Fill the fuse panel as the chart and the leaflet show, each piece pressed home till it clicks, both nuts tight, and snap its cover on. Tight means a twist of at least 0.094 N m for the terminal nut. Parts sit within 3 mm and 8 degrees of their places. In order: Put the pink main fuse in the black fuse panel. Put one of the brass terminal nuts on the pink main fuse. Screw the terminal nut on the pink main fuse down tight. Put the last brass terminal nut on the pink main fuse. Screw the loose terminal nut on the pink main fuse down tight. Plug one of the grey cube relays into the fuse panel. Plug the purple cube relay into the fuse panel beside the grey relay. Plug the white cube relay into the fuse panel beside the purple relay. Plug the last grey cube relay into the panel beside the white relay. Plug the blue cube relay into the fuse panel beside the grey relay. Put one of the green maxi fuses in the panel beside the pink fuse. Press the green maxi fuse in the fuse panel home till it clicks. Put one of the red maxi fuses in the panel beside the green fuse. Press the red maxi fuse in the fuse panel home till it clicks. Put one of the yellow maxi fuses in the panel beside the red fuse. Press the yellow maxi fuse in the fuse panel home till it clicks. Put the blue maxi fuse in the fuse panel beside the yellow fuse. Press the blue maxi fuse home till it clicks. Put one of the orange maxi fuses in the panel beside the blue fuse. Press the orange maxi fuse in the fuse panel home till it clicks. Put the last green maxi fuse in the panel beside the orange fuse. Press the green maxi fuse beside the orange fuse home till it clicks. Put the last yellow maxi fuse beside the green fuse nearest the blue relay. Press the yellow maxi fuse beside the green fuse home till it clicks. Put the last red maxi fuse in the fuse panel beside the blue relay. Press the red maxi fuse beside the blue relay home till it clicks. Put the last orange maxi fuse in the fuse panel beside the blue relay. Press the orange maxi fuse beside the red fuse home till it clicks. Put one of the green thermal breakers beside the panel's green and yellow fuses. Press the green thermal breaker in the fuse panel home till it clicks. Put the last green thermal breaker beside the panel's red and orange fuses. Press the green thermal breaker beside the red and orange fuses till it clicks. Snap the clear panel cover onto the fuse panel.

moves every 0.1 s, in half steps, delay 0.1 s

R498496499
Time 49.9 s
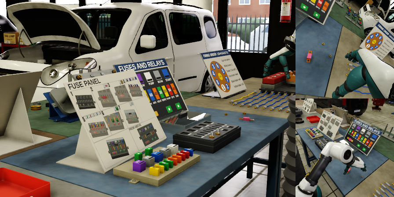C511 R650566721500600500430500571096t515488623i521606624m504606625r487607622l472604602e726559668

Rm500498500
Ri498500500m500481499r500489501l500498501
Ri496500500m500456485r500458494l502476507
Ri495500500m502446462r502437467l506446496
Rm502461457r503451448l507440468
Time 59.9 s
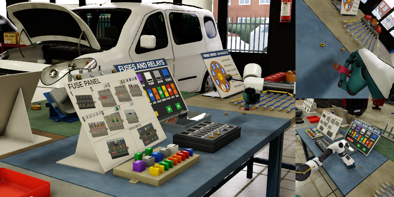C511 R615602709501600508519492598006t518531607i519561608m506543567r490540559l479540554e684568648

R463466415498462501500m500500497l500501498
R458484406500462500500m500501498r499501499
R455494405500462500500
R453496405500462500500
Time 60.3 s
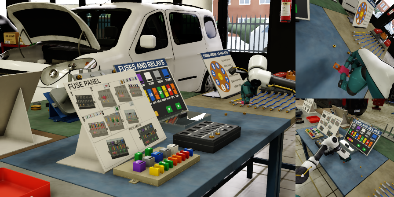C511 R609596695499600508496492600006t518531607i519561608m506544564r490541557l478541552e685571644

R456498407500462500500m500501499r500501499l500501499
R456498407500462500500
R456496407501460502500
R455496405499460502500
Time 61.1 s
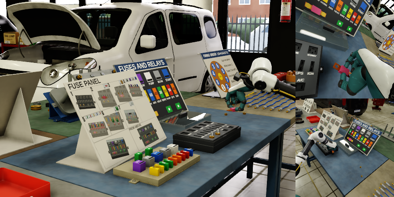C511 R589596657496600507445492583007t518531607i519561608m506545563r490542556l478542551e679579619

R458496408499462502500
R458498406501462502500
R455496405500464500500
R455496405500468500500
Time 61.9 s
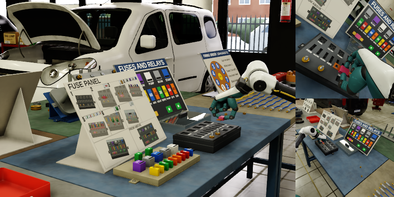C511 R569596616493600504416493553007t518531607i519561608m506545563r490542556l478542551e668574591

R471496436
R480496452
R490496474
hold
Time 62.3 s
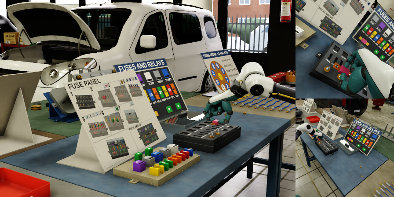C511 R564596605493600504416492553007t518531607i519561608m506545563r490542556l478542551e665570585

hold
hold
hold
hold
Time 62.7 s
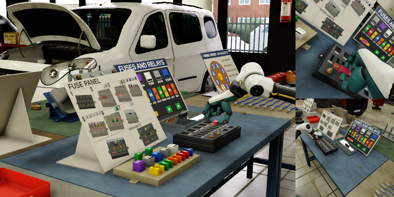C511 R563596603493600504416492553007t518531607i519561608m506545563r490542556l478542551e665570585

R501498498
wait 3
R501498496
R498502492
R498516494
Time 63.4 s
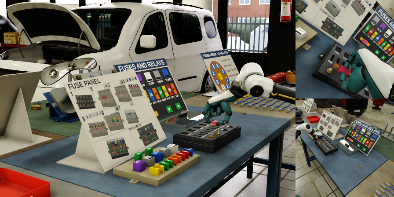C511 R563596603493600504416492553007t518531607i519561608m506545563r490542556l478542551e664569584

R501526496
R504522499
hold
hold
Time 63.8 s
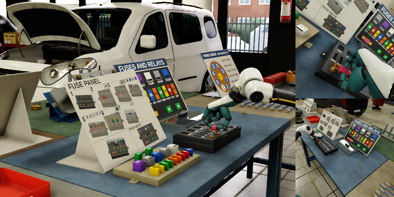C511 R563601602493600504416492553007t518531607i519561608m506545563r490542556l478542551e665570584

hold
R501496498502500499500
R502500499501498498500
R502500499501498496500
R502502501
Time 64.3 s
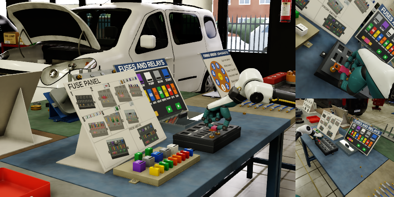C511 R563601603494600504415493553007t518531607i519561608m506545563r490542556l478542551e665570585

R502502499
R501506498
R501506498
R503506497
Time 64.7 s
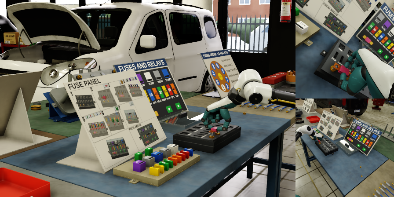C511 R563603603495600504415494553007t518531607i519561608m506545563r490542556l478542551e665570585

R504506499
R501508498
R501508498
R501508498
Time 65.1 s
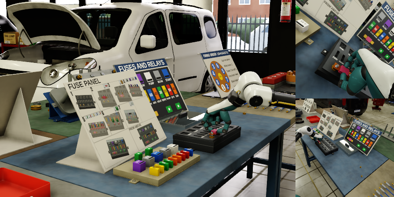C511 R563605603495600504415494553007t518531607i519561608m506545563r490542556l478542551e665570585

R502506499
R502506499
R504506499
R502496499
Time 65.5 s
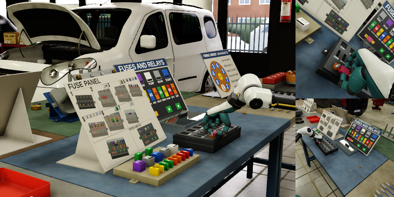C511 R563606603495600504415493553007t518531606i519561608m506545563r490542556l478542551e665570585

hold
R501496498t499507496r500501500
hold
hold
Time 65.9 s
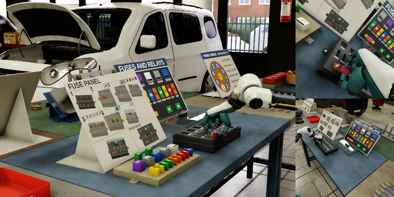C511 R563606603495600504415494553007t518531607i519561608m506545563r490542556l478542551e665570585

hold
Rt499505497i500494497
R501494498t500501499i500498499
Rt500498500i500501500
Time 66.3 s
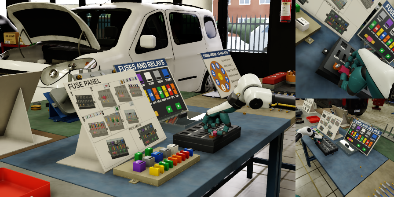C511 R563606603495600504415494553007t518531607i518561608m506545563r490543556l478542551e665570585

R502488499t500495502i500503500
R504470499t500493500i500508500m500500501r500499501l500500501
R505450503t499493500i499508499m500499505r500499502l500498504
R514440525t499497499i499505499m500498507r500498506l501497504
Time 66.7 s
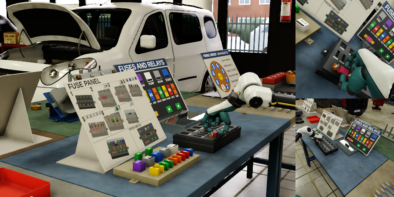C511 R563603603495600504415494553016t518525607i518567608m506545563r490542557l478542551e665570585

R525444557500502500500t499500499m500498508r500499504l500499504
R537464585500504500500m500500506l501500502
R544482600500504500500t500501500r500500502l500500502
R545494604500504500500m500501502
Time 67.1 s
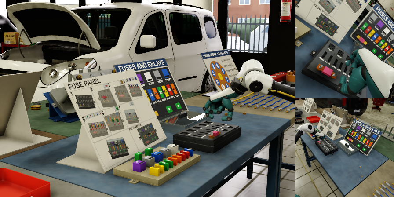C511 R568594616495600504416493554018t517524606i517570607m506543573r490541561l478540556e667574594

R545496605500504500500r500500502l500500502
R547496603500504500500m500500501r500500502
R547496603501504502500r500500502l501500502
R545496604501504502500r500500502
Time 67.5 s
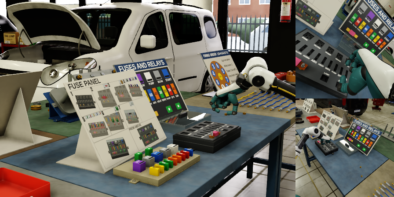C511 R577594638495600504418493556017t517524607i517570607m506544574r490541564l478539558e674578612

R545496605502504499500
R545496605502506499500l500500501
R547496605
R547496605500504500500
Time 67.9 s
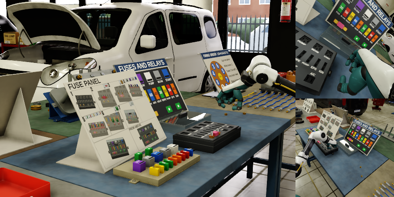C511 R586594660494600505420493559017t517524607i517570607m506544574r490541566l479539559e683577632

R545494605500504500500
R545496605501504502500
R545496605501504502500
R547496605500506500500
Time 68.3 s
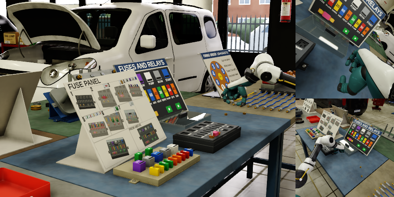C511 R595594682494600505421492561017t517524607i517570607m506544574r490541566l479539560e695569653

R547494605500506500500
R545496604501504502500
R545496604501504502500
R545496604
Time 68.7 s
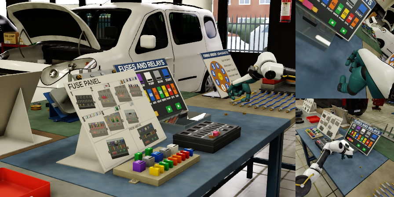C511 R604594703494600505423492563017t517524607i517570607m506544574r490541566l479539560e705556667

R545494605500504500500
R545496605501504502500
R545498605
R546512601
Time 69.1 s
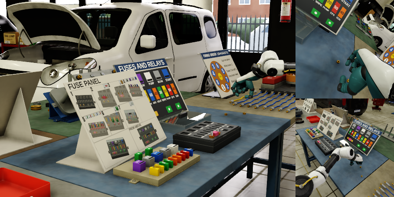C511 R612594723494600505425492565017t517524607i517570607m506544574r490541566l479539560e709547674

R540528588
R526556555
R510576520
R502574499
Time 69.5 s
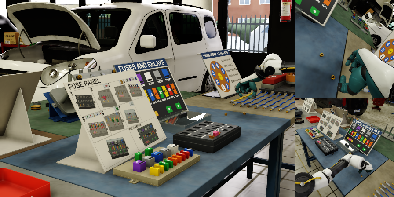C511 R620602741493600505425492565017t517524607i517570607m506544574r490541566l479539560e703549671

R500556494
R501528496
hold
hold
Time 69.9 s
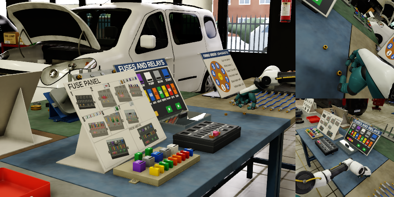C511 R620613742493600505425492565017t517524607i517570607m506544574r490541566l479539560e699553668

hold
hold
hold
R502494493
R502494491
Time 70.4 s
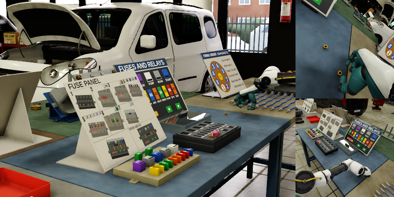C511 R619613742493600505425492565017t517524607i517570607m506544574r490541566l479539560e699553668

hold
hold
hold
R503508497t500505500i500495500
R503522495500498500500
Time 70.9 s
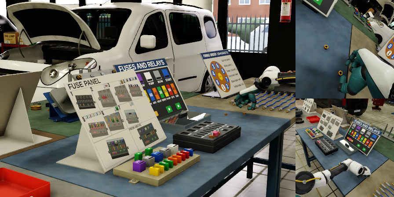C511 R620613741493600505425491565016t517525607i517569608m506544574r490541566l479539560e699554668

R503528495t501504500i501495500
R501522498i501495500
R501512496i500495500
Rt500502500i500495500
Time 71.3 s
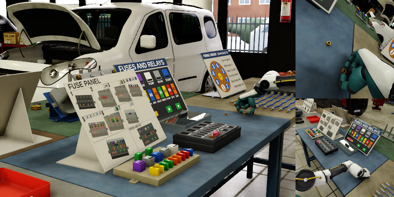C511 R619619741493600505424492565008t518530607i518562608m506544574r490541566l479539560e695555665

Rt500503500i501495500
Rt500504500i501495500
Rt500504500i501495500
Rt500500499i500499499
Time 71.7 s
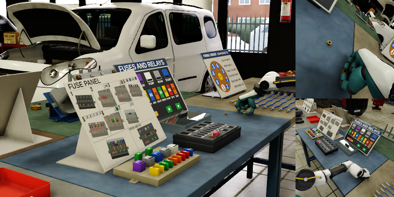C511 R619619741493600505424492565003t518533607i519557608m506544574r490541566l479539560e695555665

Rt500502498i500498498m500500499r500500499l500500499
R503494497t501504497i501495497m500500497r500500497l501500497
R503488495t501505497i501495497
R503480495t500505497i501493497m500500497r500500497l501501497
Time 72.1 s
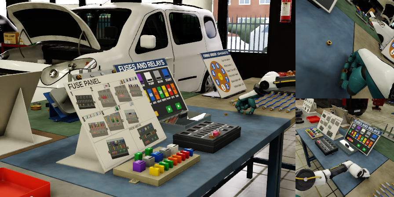C511 R619619741493600505424492565002t518533606i519557608m506544572r490541563l479539557e696555665

R503468495t500505498m500500497r500500497
R503454497m500500497l500500498
R503440495m500500497r500500497l500500498
R503430497
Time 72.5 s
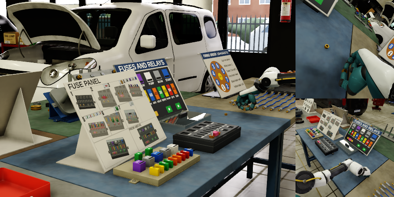C511 R619611741493600505424492565002t518533607i519557608m506544568r490541560l479540555e701553669

R503424495t500506497m500500497r500501497l500501498
R503422495
R503428495m500500497l500501498
R503440497m500501498r499501498
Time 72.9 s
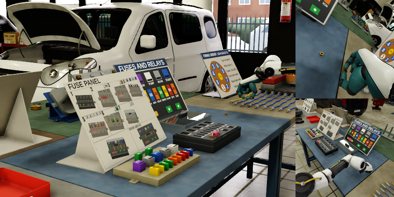C511 R619596741493600506424491565002t518533607i518557608m506544565r490541557l478541552e707544675

R503466495
hold
hold
hold
hold
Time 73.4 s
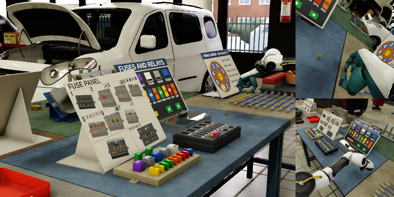C511 R619593741493600505424492565002t518533607i518557608m506545563r490542556l478541551e708541676

R503494497
R504494499
hold
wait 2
B502498505
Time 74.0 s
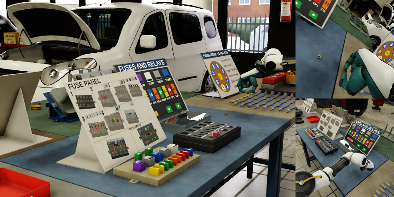C511 R620592741493600505424492565002t518533607i518557608m506545563r490542556l478541551e708541676

B507494519
B514489537
B519485551
B521484556
